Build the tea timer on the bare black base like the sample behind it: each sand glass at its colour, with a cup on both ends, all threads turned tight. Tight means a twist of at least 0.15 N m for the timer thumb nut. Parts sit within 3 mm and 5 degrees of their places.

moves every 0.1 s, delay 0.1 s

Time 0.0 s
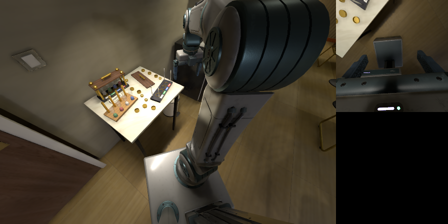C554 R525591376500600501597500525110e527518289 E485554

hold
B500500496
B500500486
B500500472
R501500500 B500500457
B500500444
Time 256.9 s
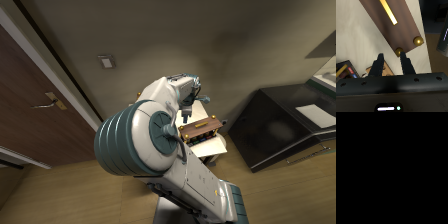C547 R524622354505600500504499400036e493536277 E513548

R496499534501461498500
R497498533501461498500e513498518
R497498532502461498500e511499517
R496499531502461498500
R497499531503461498500
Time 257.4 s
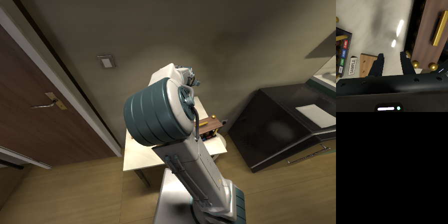C547 R522621371508599506567499426036e500535287 E513548

R497499531503461499500
R496498531503460499500
R496498531503460499500e514501518
R495498531503461500500e513503519
R494499530503461501500e515504521
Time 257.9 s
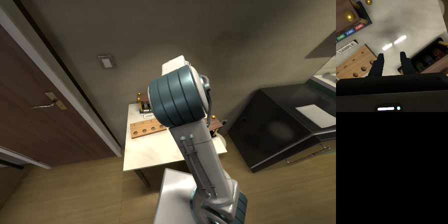C547 R520620385504599515598499481036e507535294 E513548

R495499530503461501500e517504523
R495498531503461501500e517506525
R494498531503461502500e517510527
R494499532503460502500e517514529
R495499532503460503500e517517533
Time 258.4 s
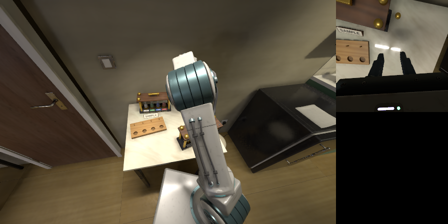C547 R517620401490598518587500549036e515538307 E513548

R495499533502461503500
R494503535502461503500
R494509536502461503500
R494521536501464504500
R495533534501468503500
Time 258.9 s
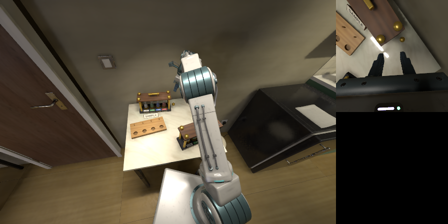C547 R514621419476597509535500594036e524552327 E513548

R496545527501477503500
R497550518501486502500
R499553509501493501500
R499553504e496524511
R500549501500499500500e495520507
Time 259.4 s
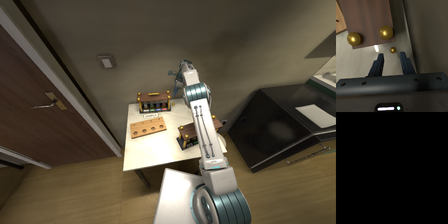C547 R512646431471596499498500600036e530579345 E513548

R500541500
R500529500
R500519500
R500509500
hold
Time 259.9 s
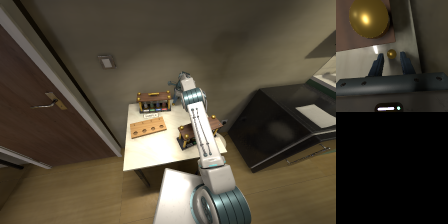C547 R512662431471596499497500600036e529584347 E513548

hold
hold
R500500500
R500503500
R500508499
R499513499
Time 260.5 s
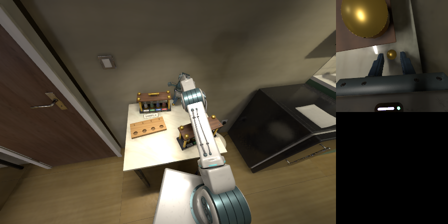C547 R512664431471596499497500600036e529585347 E513548

R499515499
R500513499
R501509500
R501504500
hold
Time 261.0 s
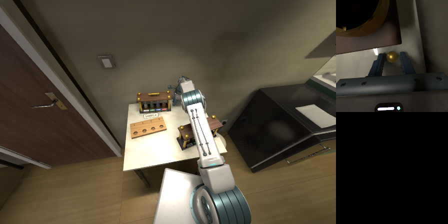C547 R512670431471596499497500600036e529587348 E513548

hold
hold
R500500500500500500485
hold
hold
hold
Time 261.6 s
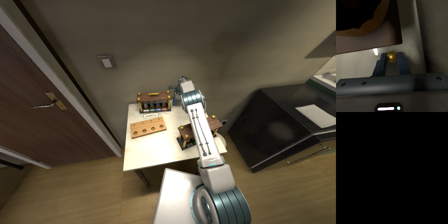C547 R512670431471596499497500600024e529587348 E513548

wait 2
R500489500
R500477500
R500462501
R500454500
R500446500
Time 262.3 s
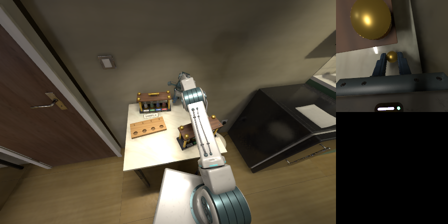C547 R512659431471596500497500600024e529583346 E513548

R501443499e502482493
R504442497e502481492
R507444492e503477490
R513447484500499500500
R520453475500497500500
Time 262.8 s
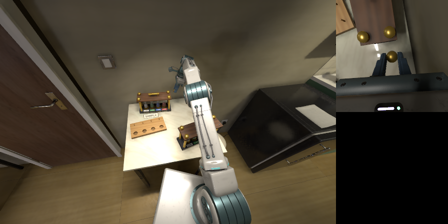C547 R515628427471596499497500600024e531569340 E513548

R527466466500496500500
R533480459499495500500
R536492456499494500500
R537498455500494500500
R537501454500493500500e510469469
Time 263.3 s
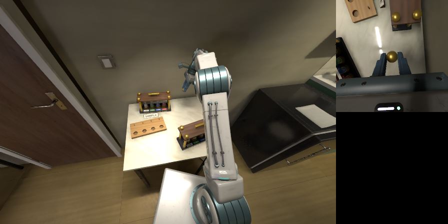C547 R532618407471596497488499599024e536546324 E513548

R537501454499493500500e510474471
R537502454499493500500e511477473
R538502454499493500500
R538502454500493500500
R537502455500493499500
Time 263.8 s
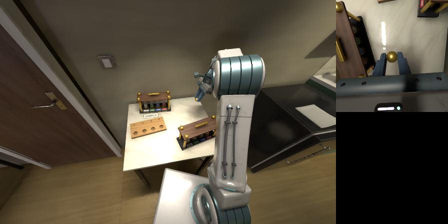C547 R551619384471595493476499597024e543534309 E513548

R537502455500493499500
R538501455499493500500
R538502455499494500500
R536504456499495500500
R531506461500496500500
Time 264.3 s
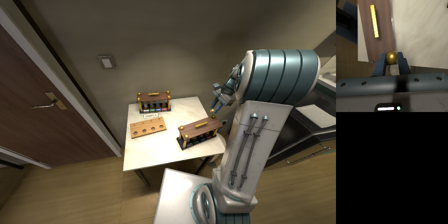C547 R569621363472596490466500594024e548528299 E513548

R525508469500497500500
R516510481
R508511491e499502503
R502507497500499500500
hold
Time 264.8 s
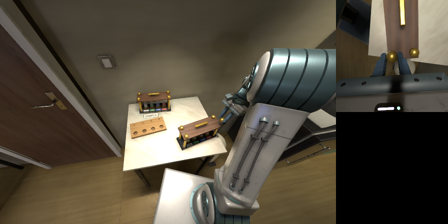C547 R578625351472596489462500593024e551526294 E513548

hold
hold
R500500501
hold
hold
R500500501
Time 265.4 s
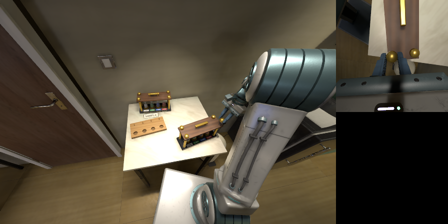C547 R578625351472596489462499593024e551526294 E513548

hold
hold
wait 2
R500502500
R501504500
R501505501
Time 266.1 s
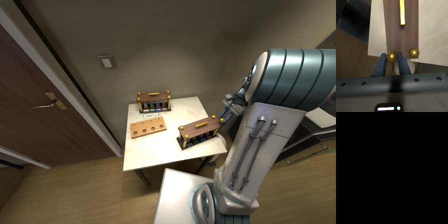C547 R578626352472596489462499593024e551527295 E513548

R501505501
R500505500
R500505500
R500505500
R500506500
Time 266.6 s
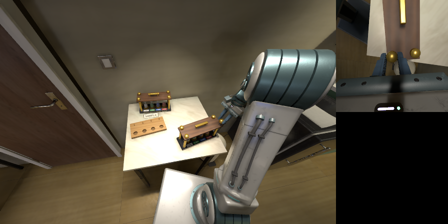C547 R578629352472596489462499593024e551527297 E513548

R500505500
R500505500
R500505500
R500505500
R500505500
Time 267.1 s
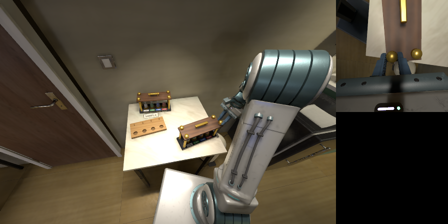C547 R578631352472596489462499593024e552528298 E513548

R500505500
R500505500
R500505500
R500506500
R500505500
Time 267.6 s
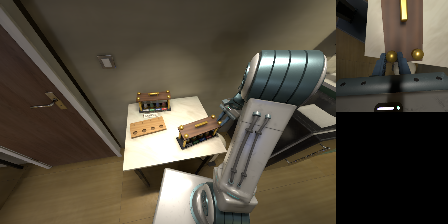C547 R578634352472596489462499593024e552529300 E513548

R500503500
R500500500
hold
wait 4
R500500500500500500510
hold
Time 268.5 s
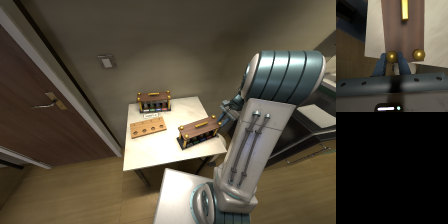C547 R578635352472596489462499593024e552529300 E513548

hold
hold
R500500500500500498500
R500500500501500496500
R500500501503500492500
R501501500505500489500
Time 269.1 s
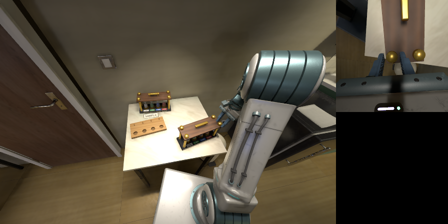C547 R578635352476597490462500593034e551528298 E513548

R500501500506500486500
R500500500505500487500
R500500501504500489500
R501501500503500492500
R501501500502500495500
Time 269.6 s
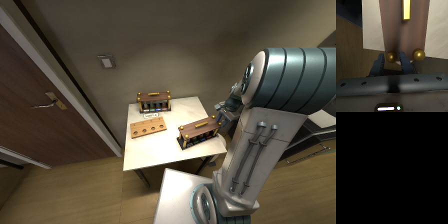C547 R578635352497600499462500593034e546524290 E513548

R500500500
hold
hold
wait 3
R500500499
hold
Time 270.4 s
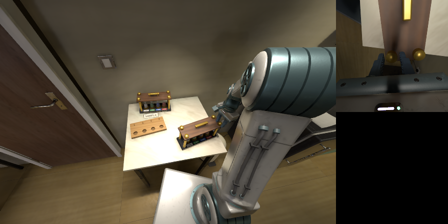C547 R578635352500600500462500593034e546524290 E513548

hold
hold
R501500500500524499485
R501500500500549499500
R500500499500562499500
R500500500500562500500e489502504
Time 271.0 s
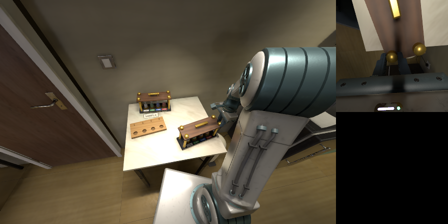C547 R579635352500600500505500600024e544524290 E513548

R500500500500562500493
R500500500500563499504
R500500500500563499500e487502506
R500500500500562499500
R501500500500562499500
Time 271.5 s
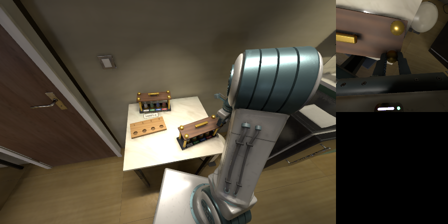C547 R578635352500600500587500549023e539525292 E513548

R501500500500563499500e482506508
R501500500500563499500
R501500500500562499500
R501500500500562499500e476510513
R501500500499562499500
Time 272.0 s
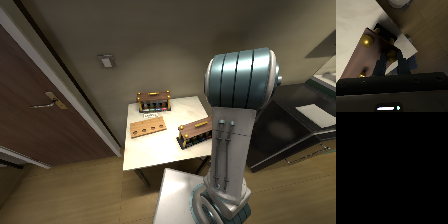C547 R578635352499600500576501435023e528529298 E513548

R501500500499563499500
R501500500499563499500e471518517
R502500499499562499500
R502500499499562499500
R502500499499563499500e470526521
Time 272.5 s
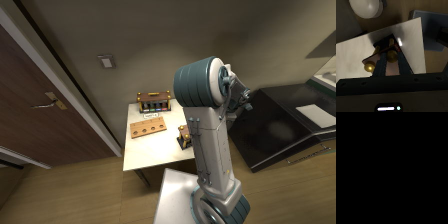C547 R578635352499600500475500403023e515538306 E513548

R502500499499563499500
R502500499499562499500
R502500499499558499500
R501500499499538499500e484521514
R501500499500512499510
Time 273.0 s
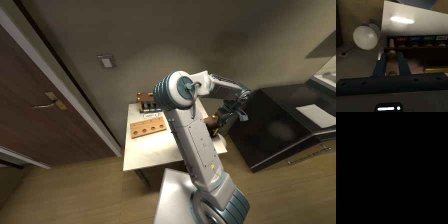C547 R578635352499600501406499467023e505549314 E513548

R501500499500479499500
R501500499499455500500
R500500499499443500500
R500500500500441500500e522475482
R500500499500441501500
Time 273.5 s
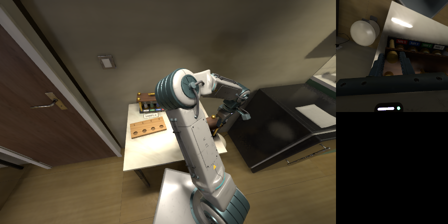C547 R578636352500600500433500426033e511541309 E513548

R500500500500441501500
R501500500500441500500e526480483
R500500500500441500500
R499500500500442500500
R500499500500442501500e524487486
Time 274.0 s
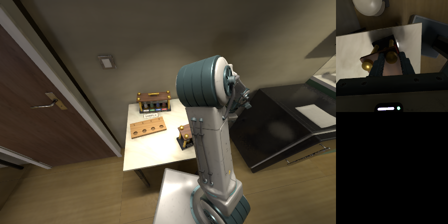C547 R579636352500600500531500405033e525531300 E513548

R500499500500441501500
R500500500500441500500
R501500500500441500500
R500500500500442500500e516495493
R500500500500441500500
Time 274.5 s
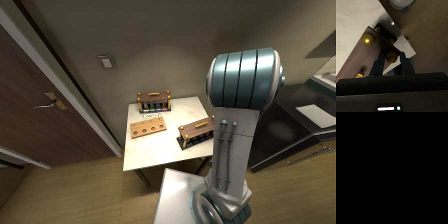C547 R579636352500600500595500470033e534527295 E513548

R500500500500441500500
R501500500500441501500
R500500500499442501500
R499500500500442500500e508499496
R500500500500441500500
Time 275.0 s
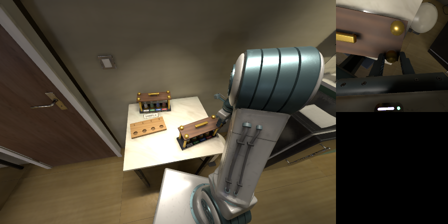C547 R579636352500600500574500568033e541525292 E513548

R500500500500441500500
R501500500500441500500
R500500500500441501500
R499500500500445501500
R500500500500465500500
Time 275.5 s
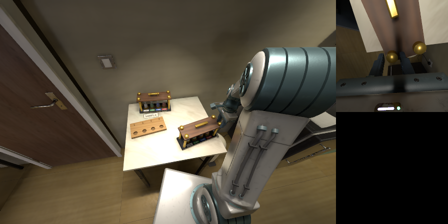C547 R579636352500600500468500595033e547524289 E513548

R500499500500486500500
hold
R500500500
R500501499500505500485
R500500500500525500500e494501503
